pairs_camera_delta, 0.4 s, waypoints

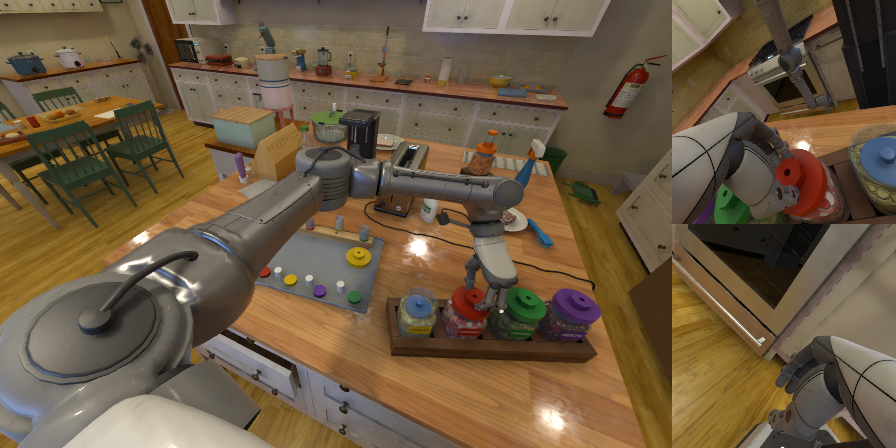R 220 1074 477, 0 76 65, -23 63 -74, 30, tips 15 28 134, 25 74 135, 6 74 135, -11 74 131. L 323 165 603, 1 77 64, -24 -62 75, 30, tips 15 -27 134, 27 -74 136, 7 -73 135, -11 -47 60. Base. Head 35 40. Camera 1600, 0 -76 -65

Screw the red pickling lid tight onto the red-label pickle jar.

R: position x=+0 y=+0 z=+0 rotation rx=+0.0 ry=+0.1 rz=-0.1 grip=-1 thumb thumb_x=+0 thumb_y=+0 thumb_z=+0 index index_x=+0 index_y=+0 index_z=+0 | L: position x=+1 y=+2 z=+0 rotation rx=+0.4 ry=+29.1 rz=+25.2 grip=-15 thumb thumb_x=+4 thumb_y=-39 thumb_z=-17 index index_x=-4 index_y=+24 index_z=-8 middle middle_x=-1 middle_y=+20 middle_z=-8 ring ring_x=+0 ring_y=+0 ring_z=+0 | base forward=+0 left=+0 turn_left=+0.0
